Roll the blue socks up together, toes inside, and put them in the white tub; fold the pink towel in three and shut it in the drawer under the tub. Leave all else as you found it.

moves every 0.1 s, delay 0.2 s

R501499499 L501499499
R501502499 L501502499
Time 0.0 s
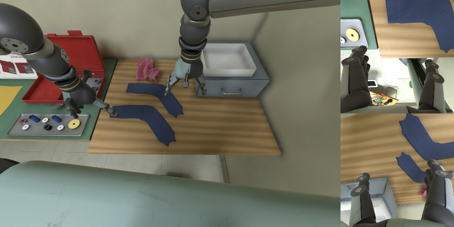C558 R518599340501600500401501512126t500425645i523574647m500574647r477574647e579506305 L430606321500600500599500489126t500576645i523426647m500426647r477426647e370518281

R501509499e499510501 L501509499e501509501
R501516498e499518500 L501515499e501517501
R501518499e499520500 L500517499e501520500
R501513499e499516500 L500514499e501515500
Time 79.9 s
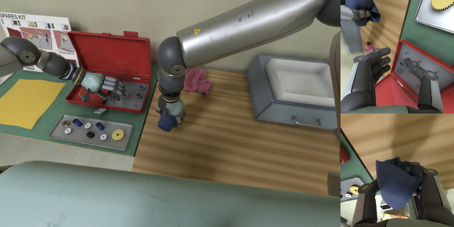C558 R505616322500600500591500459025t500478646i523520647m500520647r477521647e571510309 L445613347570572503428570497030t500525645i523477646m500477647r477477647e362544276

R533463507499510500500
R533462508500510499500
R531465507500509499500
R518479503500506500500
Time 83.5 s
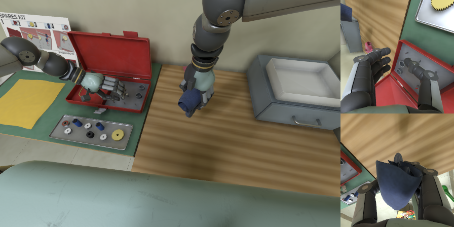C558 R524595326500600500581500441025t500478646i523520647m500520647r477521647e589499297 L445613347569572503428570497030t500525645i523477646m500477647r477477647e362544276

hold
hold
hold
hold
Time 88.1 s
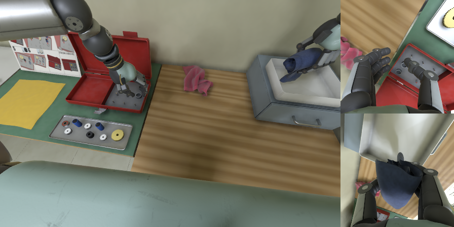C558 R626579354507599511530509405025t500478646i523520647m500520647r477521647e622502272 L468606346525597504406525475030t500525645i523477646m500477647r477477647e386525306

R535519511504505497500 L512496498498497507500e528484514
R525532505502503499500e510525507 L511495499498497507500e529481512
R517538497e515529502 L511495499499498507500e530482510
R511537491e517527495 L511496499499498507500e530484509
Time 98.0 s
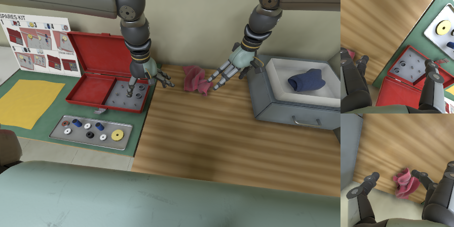C558 R568602357500600500407500463072t500450645i523603629m500539647r477603629e604509295 L479602345500600500406500465126t500575645i523398629m500426646r477398630e413509317

R491511506500507500500t500509500m500495500
R491511506500508500500t500509500m500496500
R490511506500508500500t500510500
R490511506501508500500t500511500
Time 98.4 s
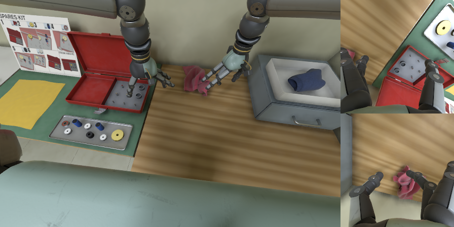C558 R564607360500600500403500474052t500459645i523603629m500528647r477603629e601512299 L479602345500600500406500465126t500575645i523398629m500426646r477398630e413509316

R491512506501508500500t500503499m500493498
R491512506500508500500t500513497i500496503m500478493r500497502
R491511506500508500500t500503500i500499500m500501500r500499500
R491511506500508500500t500504499m500501500e488508509
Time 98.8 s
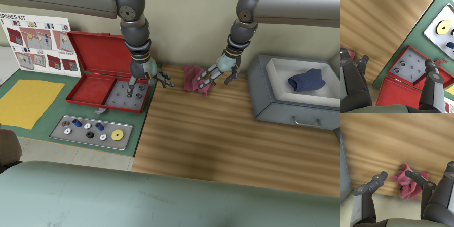C558 R560613364500600500401500488032t500469645i523602630m500519645r477602630e596518304 L479602345500600500406500465126t500575645i523398629m500426646r477398630e413509317

R491511506500507500500t500500501i500503498m500512503r500502498e488508508
R491511506501507500500i500501500e489510508
R491511506501508500500i500501500r500501500e489511508
R491511506500508501500
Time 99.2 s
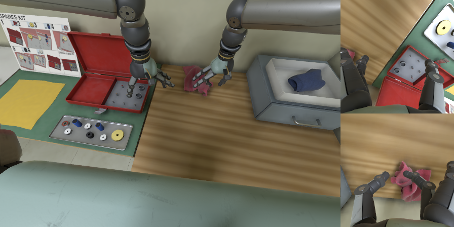C558 R556618367501600500400501500034t500473645i523603629m500524646r477602629e592521307 L479602345500600500406500465126t500575645i523398629m500426646r477398630e413509316

R491512506500508501500
R491513505500508500500
R493514505500507500500
R495516503500505500500
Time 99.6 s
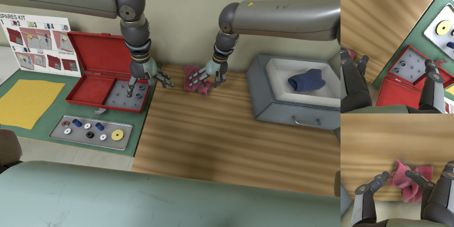C558 R552623370500600500401500511036t500473645i523602630m500526646r477603629e589525310 L479602345500600500406500465126t500575645i523398629m500426646r477398630e413509316

R496519502501503500500
R498522500
R500525499
R500526499
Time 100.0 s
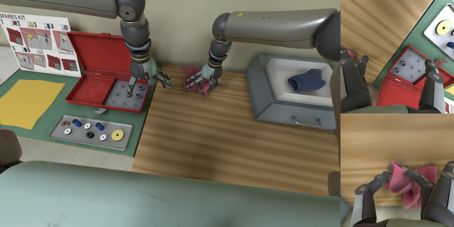C558 R550633372500600500402500517036t500473645i523602630m500526646r477602629e585532312 L479602345500600500406500465126t500575645i523398629m500426646r477398630e413509316

R500520499
R500509499
hold
hold
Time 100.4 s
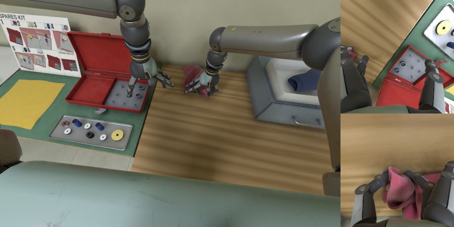C558 R550641372500600500402500517036t500473645i523602630m500526646r477602629e584537313 L479602345500600500406500465126t500575645i523398629m500426646r477398630e413509316

Rt500499500
hold
R500503499
R500504499
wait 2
Rt500500501m500499501
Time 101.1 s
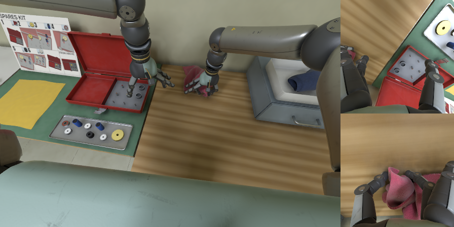C558 R550641373500600500401500517036t500472644i523602630m500526646r477602629e584538314 L479602345500600500406500465126t500575645i523398629m500426646r477398630e413509317

Rt500504501m500496501
hold
Rt500505500m500495500
Rt500506500m500494500
Rm500494500
Rt500506500m500495500
